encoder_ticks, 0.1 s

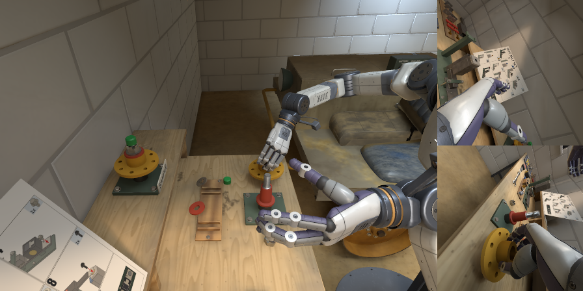R joints 33 65 -42 117 76 -49 -53, 513 -238 78, 48 -7 -88, 13 99 0, 46, tips 18 17 125, 22 78 126, 4 79 126, -12 70 120, -28 87 110. L joints 24 24 -15 137 -12 -71 134, 567 207 370, 86 -49 15, -51 -85 15, 96, tips 15 12 123, 21 -106 124, 4 -106 125, -13 -107 122, -28 -104 102. Torso joints 664. Base. Camera 647 511 658, 4 -83 -56, -100 -2 -4
2420,2789,1574,3379,2917,1491,1441,46,18,17,125,22,78,126,4,79,126,-12,70,120,-28,87,110,2324,2320,1874,3610,1912,1239,3571,96,15,12,123,21,-106,124,4,-106,125,-13,-107,122,-28,-104,102,664,0,0,2048

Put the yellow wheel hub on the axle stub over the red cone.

2483,2794,1602,3412,2947,1420,1484,32,18,60,109,20,52,119,4,63,121,-12,67,121,-28,88,110,2322,2321,1876,3612,1913,1240,3571,96,15,12,123,21,-106,124,4,-106,125,-13,-107,122,-28,-104,102,665,0,0,2048
